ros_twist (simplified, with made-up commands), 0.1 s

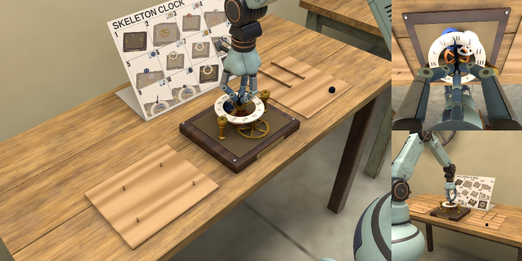R 442 -156 121, 1 0 -100, -74 -67 -1, 10, tips 0 -13 146, 13 6 146, -10 6 146. Base. Camera 60 620 758, 42 -62 -66, -84 -54 -3

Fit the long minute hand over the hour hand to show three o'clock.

twist: {linear: {x: 0.005, y: 0.001, z: 0.008}, angular: {x: 0.00, y: 0.00, z: 0.00}}
gripper: {position: 0.000}
thumb: {thumb_x: 0.000, thumb_y: -0.065, thumb_z: 0.035}
index: {index_x: 0.107, index_y: 0.047, index_z: 0.063}
middle: {middle_x: -0.085, middle_y: 0.042, middle_z: 0.050}
cmd_vel: {linear: {x: 0.000, y: 0.000}, angular: {z: 0.00}}
